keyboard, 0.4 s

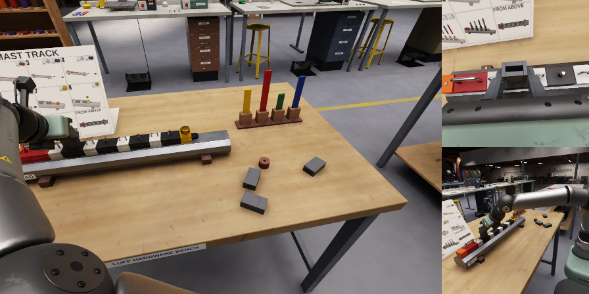R -410 350 450, -14 71 69, 98 0 20, 35. Base. Head -10 41. Camera 1329, 0 66 76, 100 0 0

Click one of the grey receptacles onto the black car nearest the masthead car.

> w1 z11
